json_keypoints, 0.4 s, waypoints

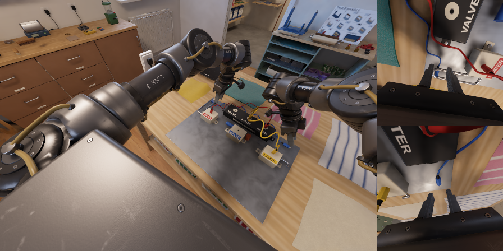R 608 -199 61, -6 -54 -84, 99 -11 0, 31. L 691 192 58, 1 7 -100, -98 22 1, 31. Base. Camera 114 39 560, 51 32 -80, 53 -85 0
{"right": {"points": [615.4, -133.8, 161.8, 582.3, -196.1, 61.4, 633.1, -201.8, 61.2]}, "left": {"points": [690.1, 183.6, 177.4, 666.2, 197.4, 57.9, 716.1, 186.4, 57.6]}, "base": [0.0, 0.0, 0.000]}

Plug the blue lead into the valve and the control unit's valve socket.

{"right": {"points": [612.9, -130.1, 140.7, 586.1, -192.9, 39.2, 632.8, -198.7, 41.4]}, "left": {"points": [691.6, 183.5, 156.3, 671.7, 196.3, 36.7, 713.8, 187.0, 36.4]}}
